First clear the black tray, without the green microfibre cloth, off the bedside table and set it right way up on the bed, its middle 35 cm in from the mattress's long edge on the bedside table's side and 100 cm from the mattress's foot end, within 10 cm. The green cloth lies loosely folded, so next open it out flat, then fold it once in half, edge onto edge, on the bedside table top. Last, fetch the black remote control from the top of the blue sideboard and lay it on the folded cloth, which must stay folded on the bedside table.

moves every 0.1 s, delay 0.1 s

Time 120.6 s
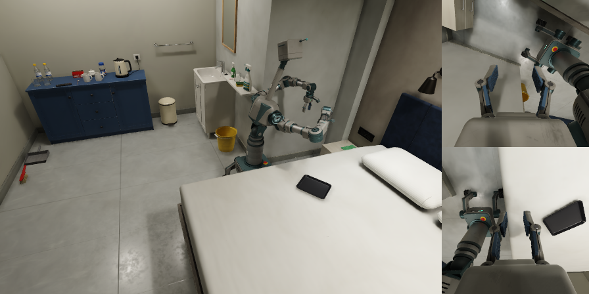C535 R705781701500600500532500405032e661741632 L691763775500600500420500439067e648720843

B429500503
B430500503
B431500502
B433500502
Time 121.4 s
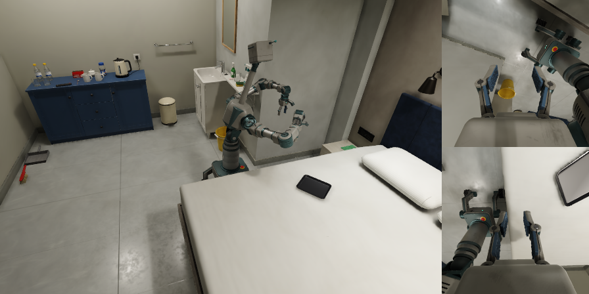C535 R648781685500600500533500406032e606741615 L634763758500600500421500438067e590720826

B447500502
B451500502
B454500502
B457500501
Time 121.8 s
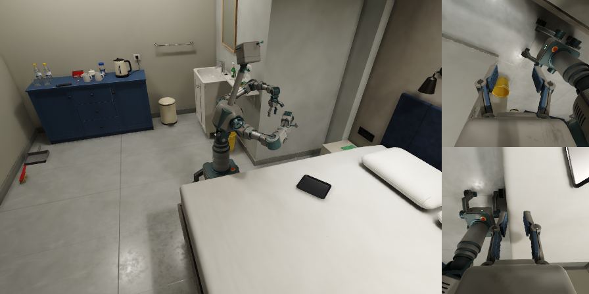C535 R629781679500600500534500406032e590741610 L614763752500600500422500438067e574720821

B462500501
B466500501
B471500501
B475500501
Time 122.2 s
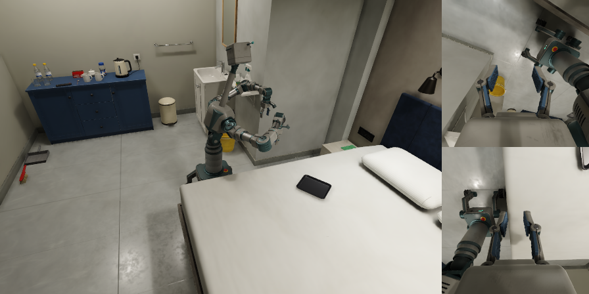C535 R611781673500600500534500406032e572741604 L596763746500600500422500438067e554720815

B480500501
B484500501
B489500500
B494500500
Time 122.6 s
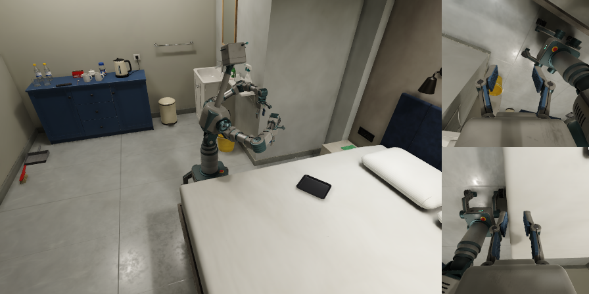C535 R604781671500600500535500406032e565741602 L588763744500600500422500437067e547720813

B497501501
B495503502
B490506504
B484509507
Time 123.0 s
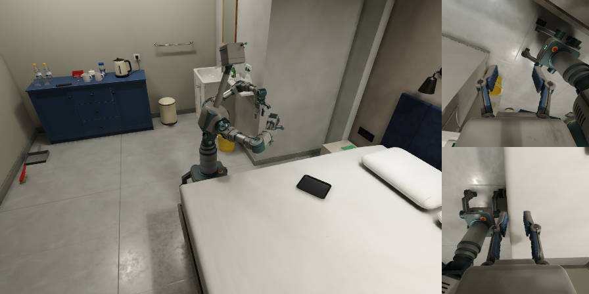C535 R602782671500600500535500406032e564741602 L587763744500600500422500437067e545720813

B478513510
B472517513
B466520515
B461522517
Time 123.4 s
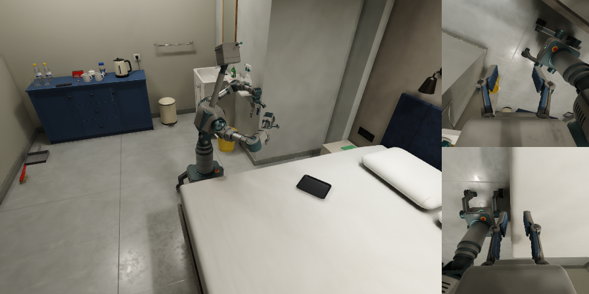C535 R591781678500600500538500408032e554741609 L573763751500600500424500434067e526720820

B456524519
B452526521
B448529522
B445531524
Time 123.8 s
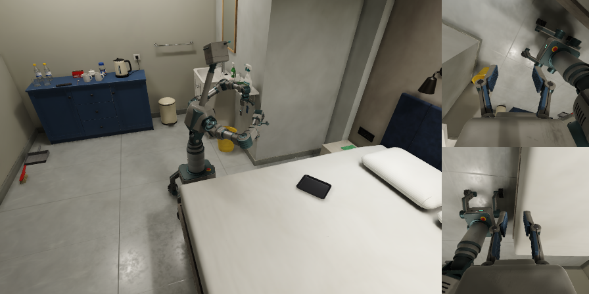C535 R571781689500600499544500410032e537741618 L549763760500600500429500430067e496720826

B443532525
B440533526
B438534527
B437534528
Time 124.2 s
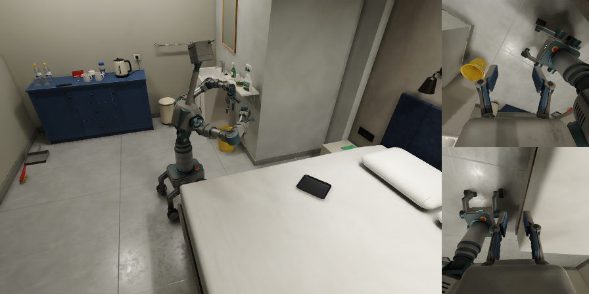C535 R544781702500600499550500414032e515741628 L516763771500600500434500425067e458720832

B437534527
B438535527
B439535527
B440533526
